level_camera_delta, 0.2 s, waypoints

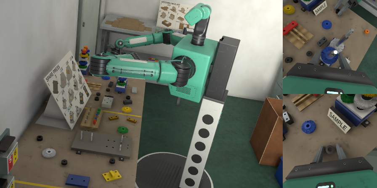R -105 955 2175, -31 82 -49, -84 1 55, 42. L 10 877 1907, -26 82 51, 89 0 45, 58. Base. Camera 1771, 7 46 89, 99 -15 0

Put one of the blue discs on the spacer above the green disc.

R501500500 L501509500500500500490 B500499500
